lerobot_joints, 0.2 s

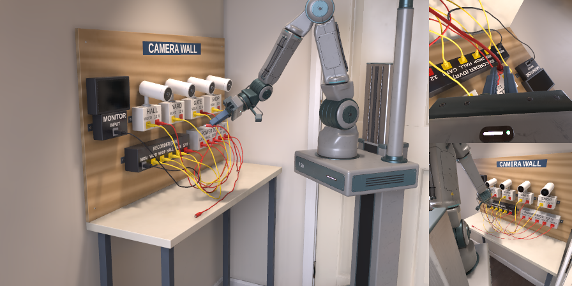R joints -5 9 -36 144 -48 -39 63, 504 -141 295, 85 -1 -52, 30 83 47, 11. Torso joints 539. Base. Camera 1076 1418 542, -34 -92 -19, -94 35 0
{"j1.pos": -5.1, "j2.pos": 9.4, "j3.pos": -35.6, "j4.pos": 143.6, "j5.pos": -48.0, "j6.pos": -39.0, "j7.pos": 63.1, "grip.pos": 10, "t1.pos": 538.6, "forward.pos": 0.0, "left.pos": 0.0, "turn_left.pos": 0.0}

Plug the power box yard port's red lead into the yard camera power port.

{"j1.pos": -1.0, "j2.pos": 6.1, "j3.pos": -37.2, "j4.pos": 144.2, "j5.pos": -51.3, "j6.pos": -38.0, "j7.pos": 71.5, "grip.pos": 0, "t1.pos": 538.6, "forward.pos": 0.0, "left.pos": 0.0, "turn_left.pos": 0.0}
